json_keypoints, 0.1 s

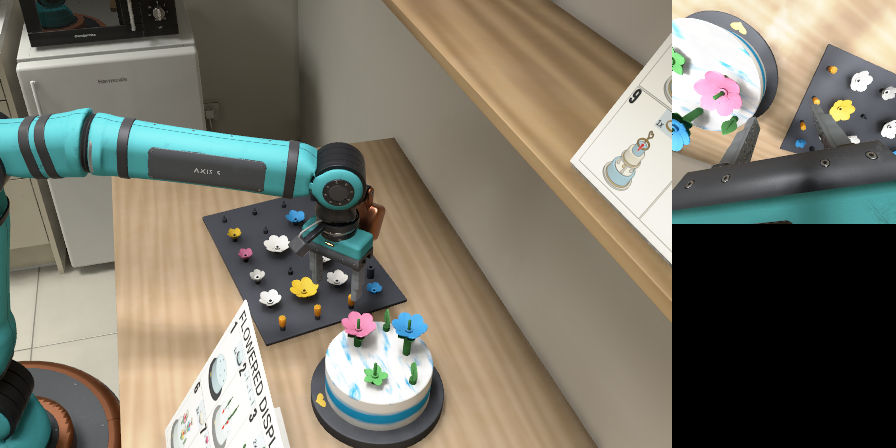R 751 -55 160, 0 0 -100, -80 60 0, 68. Camera 670 -948 982, 7 79 -61, 100 -8 1
{"arm": {"points": [750.9, -54.8, 280.0, 786.6, -81.3, 160.1, 715.6, -28.7, 159.9]}}

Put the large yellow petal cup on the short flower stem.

{"arm": {"points": [727.9, 3.2, 245.5, 767.4, -17.1, 125.6, 688.6, 23.0, 125.5]}}
